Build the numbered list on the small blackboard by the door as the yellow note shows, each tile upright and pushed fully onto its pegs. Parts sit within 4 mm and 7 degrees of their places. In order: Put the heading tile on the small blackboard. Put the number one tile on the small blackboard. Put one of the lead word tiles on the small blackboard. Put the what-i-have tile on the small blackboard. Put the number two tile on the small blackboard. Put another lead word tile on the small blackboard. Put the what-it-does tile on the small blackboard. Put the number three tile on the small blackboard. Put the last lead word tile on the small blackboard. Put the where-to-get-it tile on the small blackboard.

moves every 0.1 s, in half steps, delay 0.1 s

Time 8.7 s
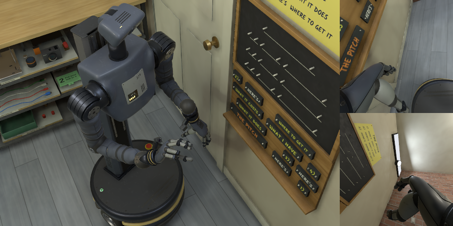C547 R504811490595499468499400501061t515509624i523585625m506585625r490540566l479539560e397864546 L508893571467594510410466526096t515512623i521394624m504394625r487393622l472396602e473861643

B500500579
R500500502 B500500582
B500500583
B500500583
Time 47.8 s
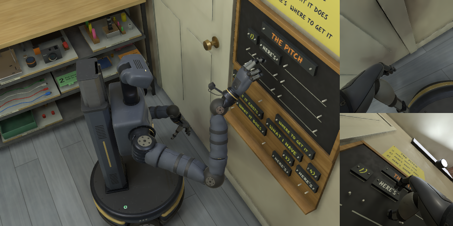C547 R574770553589499545499400499062t515508624i524585626m506585626r490540566l479539559e526863495 L489968638471594481421466449096t515512623i521394624m504394625r487393622l472396602e410936659

R521600461
R522600459
R522598459
R521598461
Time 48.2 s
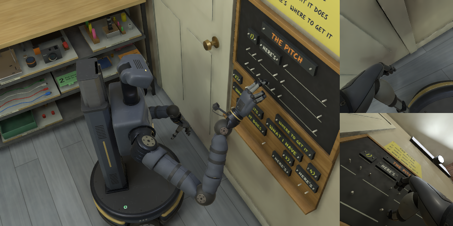C547 R578791545589498545499400499062t515508624i524585626m506585626r490540566l479539559e516881485 L489968638471594481421466449096t515512623i521394624m504394625r487393622l472396602e410936659

R521598461
R521598461
R521598461
R522598459
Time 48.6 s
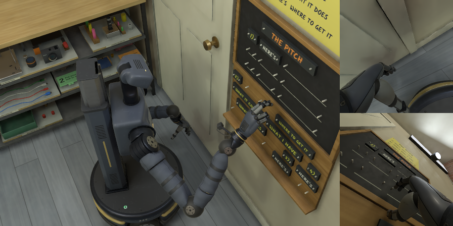C547 R583815535589499545499400499062t515508624i524585626m506585626r490540566l479539559e500899479 L489968638471594481421466449096t515512623i521394624m504394625r487393622l472396602e410936659

R522598459
R521598461
R525596466500500500500
R530588471
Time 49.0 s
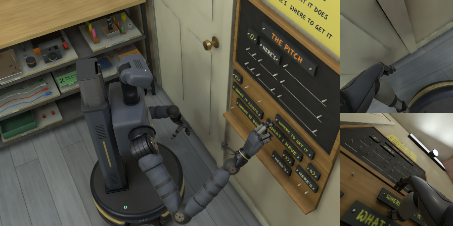C547 R587833528589499545499400499062t515508624i524585626m506585626r490540566l479539559e491906477 L489968638471594481421466449096t515512623i521394624m504394625r487393622l472396602e410936659

R537568485
R541546497
R539520509
R532506514
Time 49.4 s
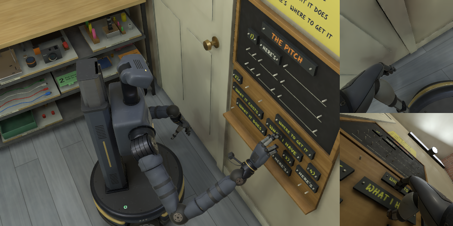C547 R595846525589498545499400499062t515508624i524585626m506585626r490540566l479539559e488910479 L489968638471594482421466449096t515512623i521394624m504394625r487393622l472396602e410936659

R524498513
R517498509
R509500504
hold
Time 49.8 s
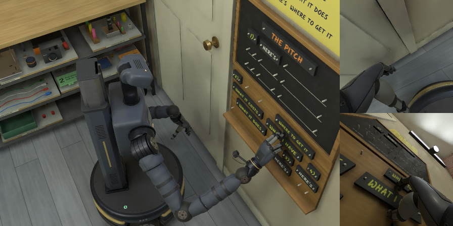C547 R600846527589498545499400499062t515508624i524585626m506585626r490540566l479539559e493910482 L489968638471594482421466449096t515512623i521394624m504394625r487393622l472396602e410936659

hold
Rt500504500i500496500m500496500
Rt500512500i500489500m500488500
Ri500489500m500488500
Rt500511500i500488500m500488500
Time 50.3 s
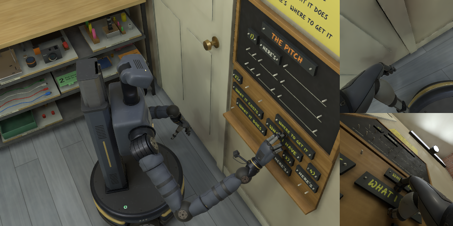C547 R600846527589499545499400499048t515515625i524578626m506578626r490540566l479539559e493910482 L489968638471594482421466449096t515512623i521394624m504394625r487393622l472396602e410936659

Rt500509500i500494500m500498500
Rt501507499i499495499m500495498
Rt502522494i499489497m499489495r500500497l500500498
Rt504534488i498482495m499482493
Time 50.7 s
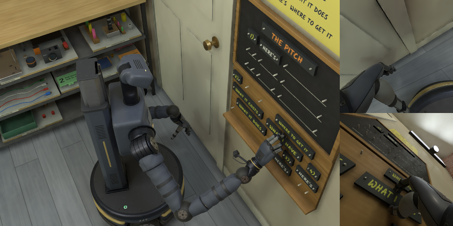C547 R600846527589499545499400499040t515519625i524574626m507574626r490540566l479539559e493910482 L489968638471594482421466449096t515512623i521394624m504394625r487393622l472396602e410936659

Rt504535488i498481495l500500497
Rt504537487i498478494m499479493r500500497
Rl501500498
Rt504536487i498479494r499500497l501501498
Rt504535488i498480495m500481494r499500497l501501498
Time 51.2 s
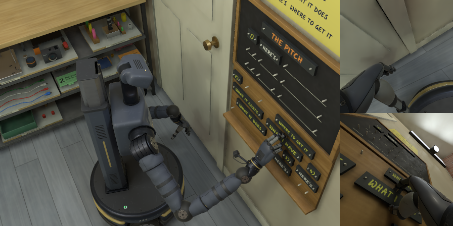C547 R600846527589499545499400499038t515520624i524573625m506573625r490540561l479540555e493910482 L489968638471594481421466449096t515512623i521394624m504394625r487393622l472396602e410936659

Rt503532489i498482495m500482494l500500498
R494498497t503530491i498482496m500483495r500501497l500500498
R491498496t502529491i498483496l500500498
R483498493t502528492i498484496m499484495r500501498
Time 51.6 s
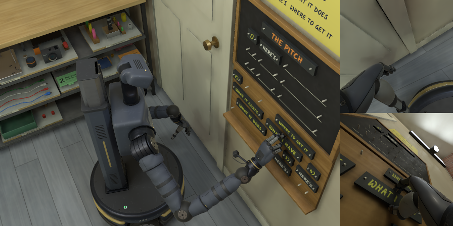C547 R599846527589499545499400499038t515520624i524573626m507573626r490541558l479540553e493910482 L489968638471594481421466449096t515512623i521394624m504394625r487393622l472396602e410936659

R477498490r500501498l500501499
R472498485t502527492i498485496m499485495l500501499
R470496484r500501499
R472480485t502527493r500502499l500501499
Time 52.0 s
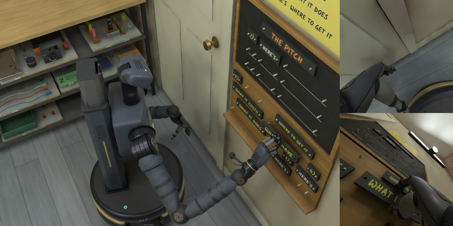C547 R593846524589499545499400499038t515519624i524572625m506573625r490542556l478541551e487910478 L489968638471594481421466449096t515512623i521394624m504394625r487393622l472396602e410936659

R478460486t503529492
R486434487t503531491i499485496
R494414487m499485495
R500400490
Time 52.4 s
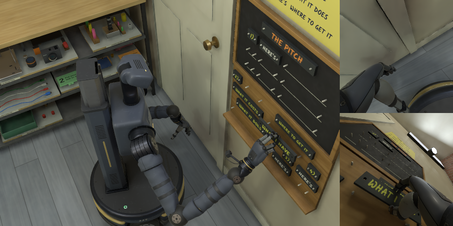C547 R591833521589499545499400499038t515519624i524572625m506572625r490543555l478542551e489903473 L489968638471594482421466449096t515512623i521394624m504394625r487393622l472396602e410936659

R502396490
R504394491
R504392491
R503392492
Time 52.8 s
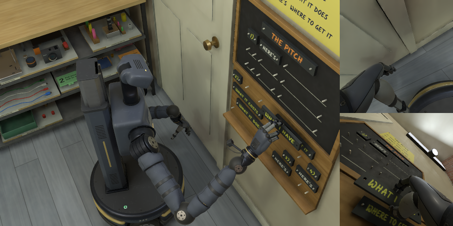C547 R591814519589499545499400499038t515519624i524572625m506572625r490543555l478542551e494891469 L489968638471594482421466449096t515512623i521394624m504394625r487393622l472396602e410936659

R501394492
R504396491
R504398491
R504404491
